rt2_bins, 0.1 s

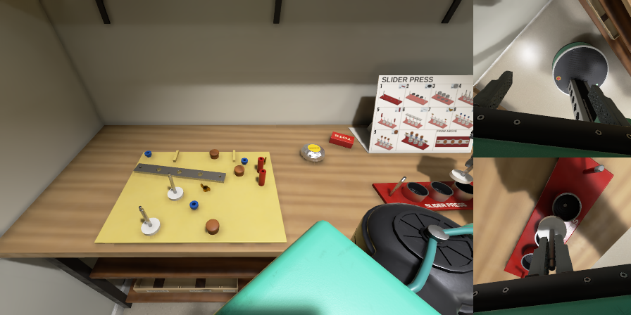R 29 -842 140, 1 -1 -100, -100 -8 -1, 9. L 349 351 329, 0 0 -100, 0 -100 0, 110. Base. Head -37 42. Camera 117 -52 528, 60 -45 -66, -61 -80 0

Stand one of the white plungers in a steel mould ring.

0 121 123 124 128 128 125 255 128 128 128 128 128 128 0 128 128 128 128 128
